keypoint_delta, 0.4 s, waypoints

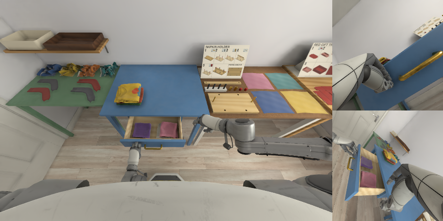R 198 586 302, -9 96 25, -81 -22 55, 34, tips 13 16 134, 17 85 135, 7 47 80, -11 43 71. L -190 792 264, 0 64 77, -1 77 -64, 0, tips 17 -39 135, 19 -52 133, 7 -47 80, -11 -43 71. Base. Head 0 54. Camera 1500, 0 81 59, 100 0 0

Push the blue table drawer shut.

R500500501496500502503502497t500500500i500500500r500500500 L500501537500504498500497504t500498500i497483505m500500500r500500500
